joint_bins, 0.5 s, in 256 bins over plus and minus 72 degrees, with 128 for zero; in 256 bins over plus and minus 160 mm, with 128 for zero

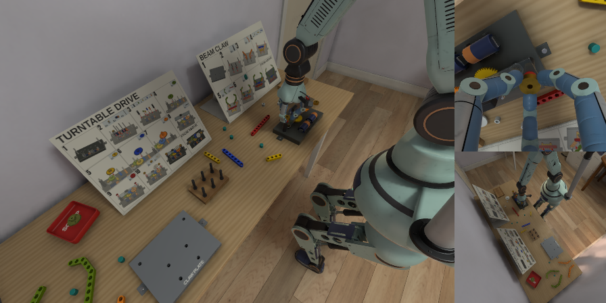R joints 5 14 129 2 26 -38, 340 -33 816, 0 0 -100, 86 51 0, 20, tips 0 -18 147, 16 9 146, -16 9 146. Torso joints 193. Base. Camera 108 572 1355, 44 -48 -76, -79 -62 -6

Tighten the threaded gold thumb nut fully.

129 128 128 129 128 231 9 128 128 128 128 128 128 128 128 128 128 128 128 128
